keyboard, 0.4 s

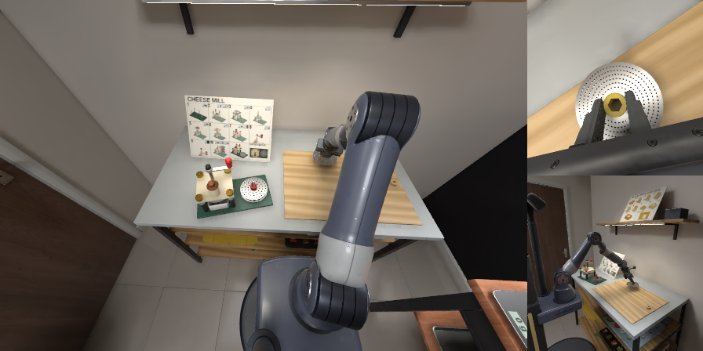R 309 617 625, 18 86 47, 93 0 -36, 28. Base. Camera 680, 0 79 62, 100 0 0

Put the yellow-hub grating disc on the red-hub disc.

> a14 r4 s8 x28
